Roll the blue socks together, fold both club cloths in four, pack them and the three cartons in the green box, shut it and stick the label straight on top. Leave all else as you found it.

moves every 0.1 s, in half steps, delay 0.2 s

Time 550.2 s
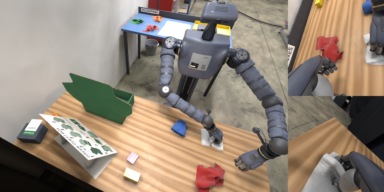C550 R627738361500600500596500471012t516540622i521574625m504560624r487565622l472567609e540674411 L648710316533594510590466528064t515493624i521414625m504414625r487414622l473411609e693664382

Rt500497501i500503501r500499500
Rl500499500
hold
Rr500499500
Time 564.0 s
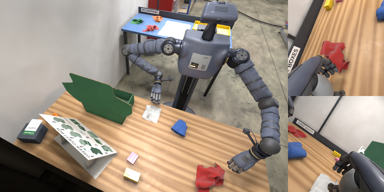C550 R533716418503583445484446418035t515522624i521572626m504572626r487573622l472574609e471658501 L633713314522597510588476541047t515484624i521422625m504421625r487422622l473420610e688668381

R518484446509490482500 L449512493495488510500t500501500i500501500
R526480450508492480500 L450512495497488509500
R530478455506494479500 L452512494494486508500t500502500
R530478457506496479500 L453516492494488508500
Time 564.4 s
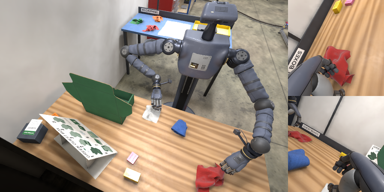C550 R536714405518585451484453413035t515522624i521572626m504572626r487573622l472574609e470659494 L621716312514599508585483550044t515482624i521423625m504422625r487422622l473420610e683672381

R533478458506494479500 L453520492494490508500
R533478458506494479500 L455522491494488508500
R533478458508494479500 L455524491494488508500
R533478458508494479500 L455522491494490506500
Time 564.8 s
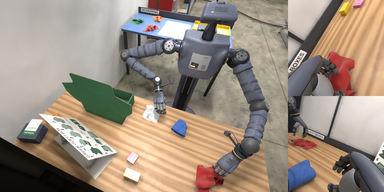C550 R544709395534583456481460410035t515522624i521572626m504572626r487573622l472574609e471663487 L611720310508600505581491558046t515484624i521423625m504422625r487422622l473420610e678675381

R533478458506496479500 L457522491494490506500
R535478457506496479500e506508452 L460528494494490506500
R533480458508494479500 L467534496496492506500
R533480458507494477500 L480542496497494503500
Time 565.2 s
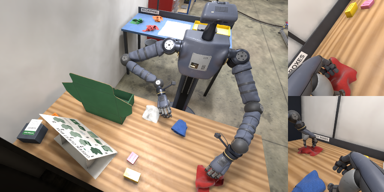C550 R552704386549579462479469407035t515522624i521572626m504572626r487573622l472574609e472666476 L601725308502600502576497565046t515484624i521423625m504422625r487422622l473420610e671679381

R533480458506496479500 L493548498
R527482466505496484500 L500542500
R518488477503496489500 L501528502
R509494489 L502514499
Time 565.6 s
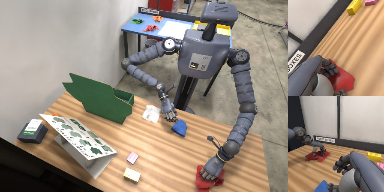C550 R560700377562572469478477405035t515522624i521572626m504572626r487573622l472574609e474667467 L597735308500600500574500567046t515484624i521423625m504422625r487422622l473420610e667682383

R504498499499500498500 L500504500
hold
R498500501
Lt500496500i500504500m500504500r500505500l500502500
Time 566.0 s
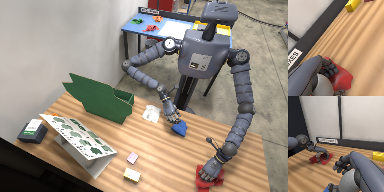C550 R562699375566569470478479405035t515522624i521572626m504572626r487573622l472574609e475667465 L597737308500600500574500567046t515484624i521423625m504422625r487422622l473420610e667683383

Lt500488500i500512500m500512500r500512500l500510500
Li500512500m500512500r500513500
Lt500492500i500504500m500507500r500506500
Lt501495499i500503499r500506500l500508500
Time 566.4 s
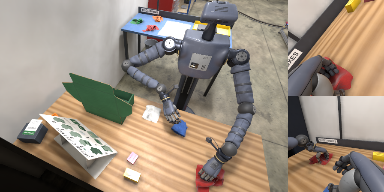C550 R562698375566569470478479405035t515522624i521572626m504572626r487573622l472574609e474667466 L597737308500600500574500567032t515477624i521430626m504429626r487429622l473426610e667683383

Lt501491498i500505499m500502499r500505500l500508500
Lt501488497i500508499m500503499
Li500506499
Lt500494498i500505499m500503499r500503500l500502500
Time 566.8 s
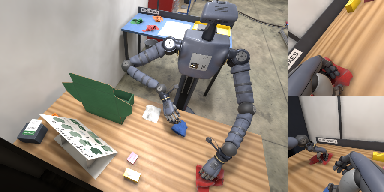C550 R562698375565569470478479405035t515522624i521572626m504572626r487573622l472574609e474667466 L597737308500600500574500567020t515470624i521435625m504434625r487436622l473435610e667683383

Lt500497499m500503499r500503500l500502500
Lt500499500
Lt500501501m500501500r500502500l500502500
Lt500503502i500499501
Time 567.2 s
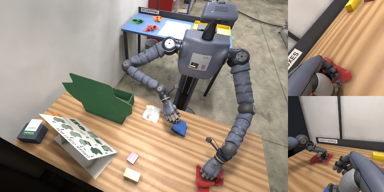C550 R562698375565569470478479405035t515522624i521572626m504572626r487573622l472574609e474667466 L597737308500600500574500567004t516460621i521443624m504438624r487441622l473439610e667683383

Lt500504502m500500501r500502500l500502500
Lt499504501
Lm500501501r500502500l500502500
hold
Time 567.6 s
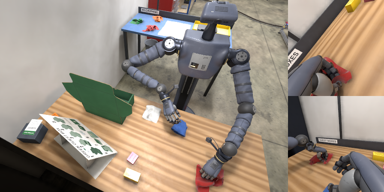C550 R562698375565569470478479405035t515522624i521572626m504572626r487573622l472574609e474667466 L597737308500600500574500567009t515464623i521442625m504439625r487443622l473441610e667683383

Lt500502500
Lt500502501i500499500
Lt500500501i501500500
L500496500t501495499i500502499m500501499
L500494500t501490497i500505499m500503499
L502494499t501489497i499506499r500501500l500501500
L500494500
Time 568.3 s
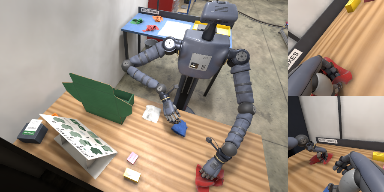C550 R562698375565569470478479405035t515522624i521572626m504572626r487573622l472574609e474667466 L597737308500600500574500567007t515464623i521442624m504440625r487444622l473442610e667682383

L500496500m500502500r500502500l500502500
Lt500494498i500504499m500503500
Lr500502500l500502500
Li500505498m500503499
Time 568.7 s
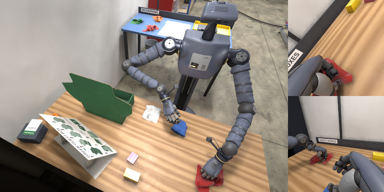C550 R562698375565569470478479405035t515522624i521572626m504572626r487573622l472574609e474667466 L597736307500600500574500567000t516459622i521444625m504443625r487446622l472444610e667682383

Lt501493498r500502500l500502500
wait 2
Li500506498
hold
L501492502
L503480501
L504462501e518484492
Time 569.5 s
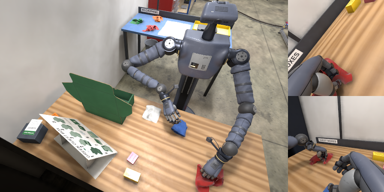C550 R562698375565569470478479405035t515522624i521572626m504572626r487573622l472574609e474667466 L597736308500600500574500567000t516459623i521444625m504444624r487448622l472447610e667682383

L507446502
L508440506
L508438506
L510438505501500502500
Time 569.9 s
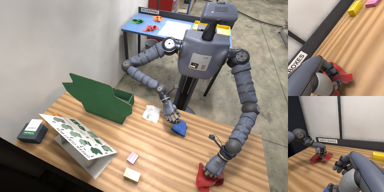C550 R562699375566569470478479405035t515522624i521572626m504572626r487573622l472574609e474667466 L598725308500600499574500567000t516459623i521445625m504444624r487448622l472447610e672679381

L513438508
L516438512497500503500
L518440517496500506500
L521442520497500505500
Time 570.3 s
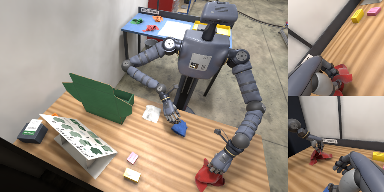C550 R562699375566569470478479405035t515522624i521572626m504572626r487573622l472574609e474667466 L601711310498600498574502567000t516459623i521445625m504444624r487448622l472447610e677675380

L521442519497502505500
L519442519496500506500
L519444519496500506500
L521444520496500506500
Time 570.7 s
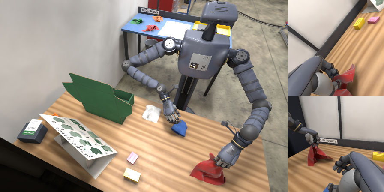C550 R562699375566569470478479405035t515522624i521572626m504572626r487573622l472574609e474667466 L605698314494600495574508567000t516459623i521445625m504444624r487448622l472447610e685672382

L521442519496500506500
L519442519495500504500
L519442519495500504500
L520444523497500505500e529476505
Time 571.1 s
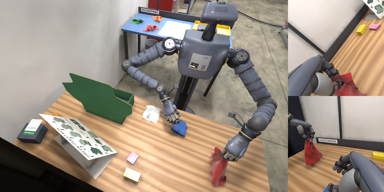C550 R562698375565569470478479405035t515522624i521572626m504572626r487573622l472574609e474667466 L610685318490599490573514567000t516459623i521445625m504444624r487448622l472447610e692669383

L519446527497500505500
L519448534496502506500
L517452539496502506500
L515456541497500505500
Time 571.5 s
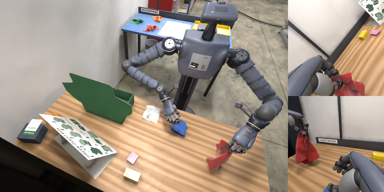C550 R562698375565569470478479405035t515522624i521572626m504572626r487573622l472574609e474667466 L614673324486598487573519566000t516459623i521445625m504444624r487448622l472447610e699665385

L514458544497500503500
L515458546497500503500
L515456546497500505500
L513462540
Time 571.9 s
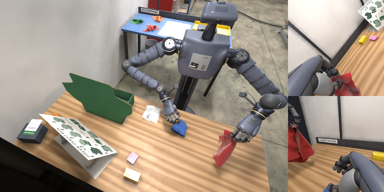C550 R562699375566569470478479405035t515522624i521572626m504572626r487573622l472574609e474667466 L617665332484597484572523565000t516459623i521445625m504444624r487448622l472447610e703663388

L510470530499500503500
L506482517
L502492508
hold
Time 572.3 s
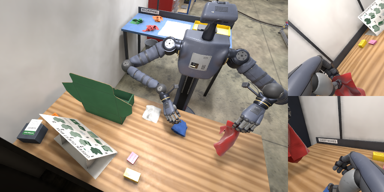C550 R562698375565569470478479405035t515522624i521572626m504572626r487573622l472574609e474667466 L619657341481597483571526565000t516459623i521445625m504444624r487448622l472447610e709659391

hold
hold
hold
hold
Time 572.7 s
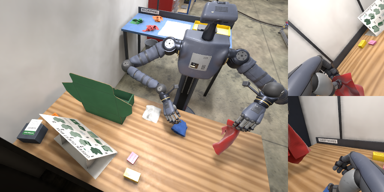C550 R562698375565569470478479405035t515522624i521572626m504572626r487573622l472574609e474667466 L619657341481597483571526565000t516459623i521445625m504444624r487448622l472447610e709659391

hold
hold
L500500500
hold
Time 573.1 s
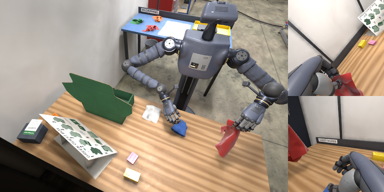C550 R562698375565569470478479405035t515522624i521572626m504572626r487573622l472574609e474667466 L619657341481597483571526565000t516459623i521445625m504444624r487448622l472447610e709659391

hold
hold
hold
hold
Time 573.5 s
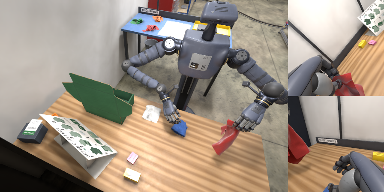C550 R562698375565569470478479405035t515522624i521572626m504572626r487573622l472574609e474667466 L619657341481597483571526565000t516459623i521445625m504444624r487448622l472447610e709659391

hold
hold
hold
hold
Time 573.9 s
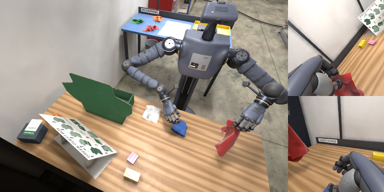C550 R562698375565569470478479405035t515522624i521572626m504572626r487573622l472574609e474667466 L619657341481597483571526565000t516459623i521445625m504444624r487448622l472447610e709659391

hold
hold
hold
hold
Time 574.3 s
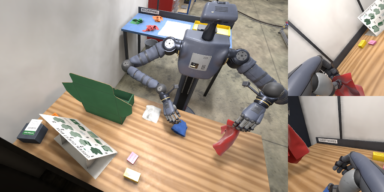C550 R562698375565569470478479405035t515522624i521572626m504572626r487573622l472574609e474667466 L619657341481597483571526565000t516459623i521445625m504444624r487448622l472447610e709659391

hold
hold
hold
hold
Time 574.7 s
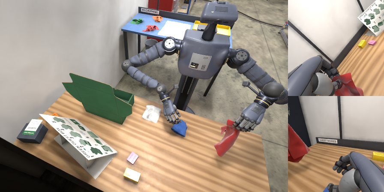C550 R562698375565569470478479405035t515522624i521572626m504572626r487573622l472574609e474667466 L619657341481597483571526565000t516459623i521445625m504444624r487448622l472447610e709659391

hold
L500500500
hold
hold
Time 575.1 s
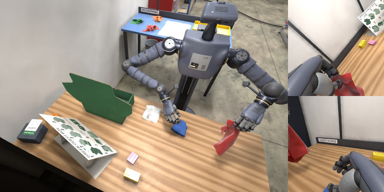C550 R562698375565569470478479405035t515522624i521572626m504572626r487573622l472574609e474667466 L619657341481597483571526565000t516459623i521445625m504444624r487448622l472447610e709659391

hold
hold
hold
hold
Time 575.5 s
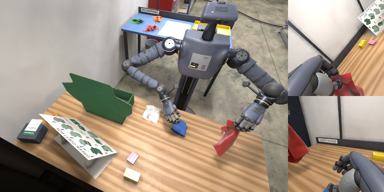C550 R562698375565569470478479405035t515522624i521572626m504572626r487573622l472574609e474667466 L619657341481597483571526565000t516459623i521445625m504444624r487448622l472447610e709659391

hold
hold
hold
hold
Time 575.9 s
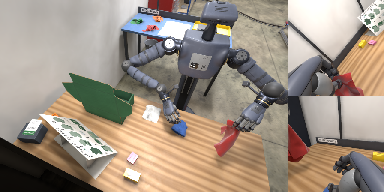C550 R562698375565569470478479405035t515522624i521572626m504572626r487573622l472574609e474667466 L619657341481597483571526565000t516459623i521445625m504444624r487448622l472447610e709659391

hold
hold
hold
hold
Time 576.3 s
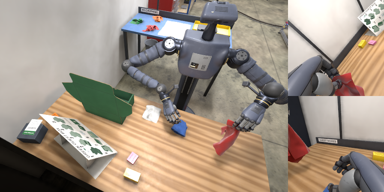C550 R562698375565569470478479405035t515522624i521572626m504572626r487573622l472574609e474667466 L619657341481597483571526565000t516459623i521445625m504444624r487448622l472447610e709659391

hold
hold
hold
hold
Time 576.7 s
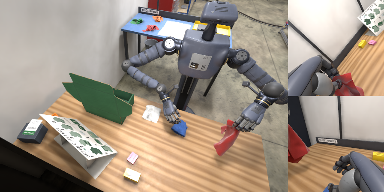C550 R562698375565569470478479405035t515522624i521572626m504572626r487573622l472574609e474667466 L619657341481597483571526565000t516459623i521445625m504444624r487448622l472447610e709659391

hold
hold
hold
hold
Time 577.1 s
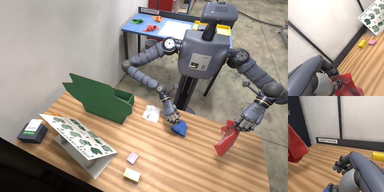C550 R562698375565569470478479405035t515522624i521572626m504572626r487573622l472574609e474667466 L619657341481597483571526565000t516459623i521445625m504444624r487448622l472447610e709659391

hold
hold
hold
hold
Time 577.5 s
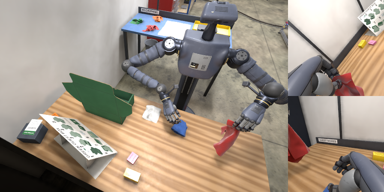C550 R562698375565569470478479405035t515522624i521572626m504572626r487573622l472574609e474667466 L619657341481597483571526565000t516459623i521445625m504444624r487448622l472447610e709659391

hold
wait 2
R502500499
R504500499501500497500 L500500500498494501500
R505500496 L500500500498488501500
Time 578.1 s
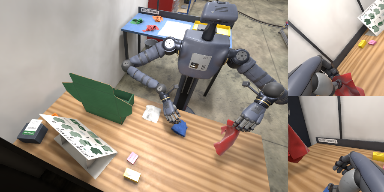C550 R562698375565569470478479405035t515522624i521572626m504572626r487573622l472574609e475667465 L619657341481597483571526565000t516459623i521445625m504444624r487448622l472447610e709659391

R508502493499500496500 L501500502500482500500
R511502490498500492500 L499498503500476500500
R511502490498500492500 L498498501500472500500
R511500490498500492500 L498500501500472500500
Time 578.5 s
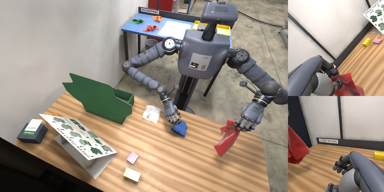C550 R564699373568567470478480405035t515522624i521572626m504572626r487573622l472574609e476669464 L619657341483596480562526574000t516459623i521445625m504444624r487448622l472447610e708659390

R511502490499500492500 L498500501500474500500
R511502490500500494500 L498498501500474500500
R513500489498500494500 L499500503500472500500
R513502489498500492500 L499500503500472500500
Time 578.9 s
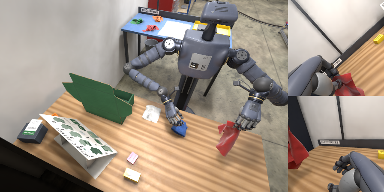C550 R567699371572563469477480405035t515522624i521572626m504572626r487573622l472574609e478672463 L619657341488596477545526585000t516459623i521445625m504444624r487448622l472447610e704659387

R511502490499502492500e508512493 L498500501500474500500
R512502492499502492500 L498500501500474500500
R511502490498500492500 L498500501501472497500
R511502490498500492500 L498498501499472498500
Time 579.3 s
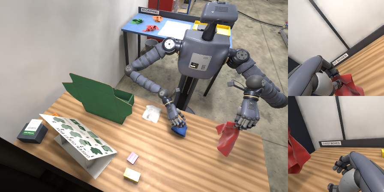C550 R570699369575558468475480405035t515522624i521572626m504572626r487573622l472574609e480676461 L619657341492596475526526593000t516459623i521445625m504444624r487448622l472447610e698659383

R513500489498500494500 L498500501500474500500
R513502489498500494500 L498500501500474500500e475484483
R513502489499500492500 L500500500500472500500e484468482
R512502492499500492500 L500500500500472500500e484464482
